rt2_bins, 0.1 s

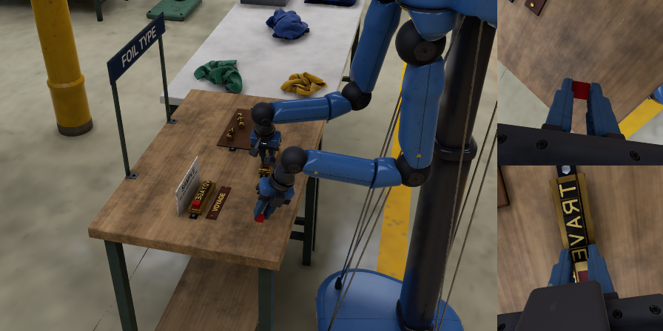R 435 -163 39, -8 -32 -95, -97 23 0, 21. L 452 188 80, 39 -11 -91, -91 -22 -36, 21. Base. Camera 436 1527 1171, 3 -82 -57, -100 -3 -2

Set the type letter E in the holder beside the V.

0 128 128 128 128 128 128 157 128 128 128 128 128 128 255 128 128 128
